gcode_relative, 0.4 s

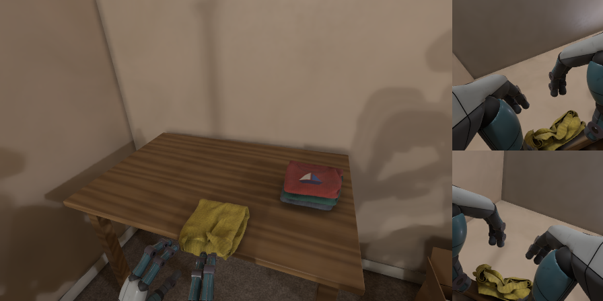R 562 361 17, 100 6 -4, 4 0 100, 84, tips 21 6 153, 30 110 155, 6 110 154. L 584 459 17, 88 -47 -4, -3 3 -100, 83, tips 21 -6 153, 29 -110 155, 6 -110 155. Base. Camera 220 237 551, 87 15 -48, 15 -99 -5

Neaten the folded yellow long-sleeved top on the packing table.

T1 G91 G1 X8.7 Y-4.0 Z0.6 A0.0 B0.0 C0.0 S83.5
T2 G91 G1 X6.9 Y-3.8 Z-3.7 A0.1 B0.7 C0.0 S83.8
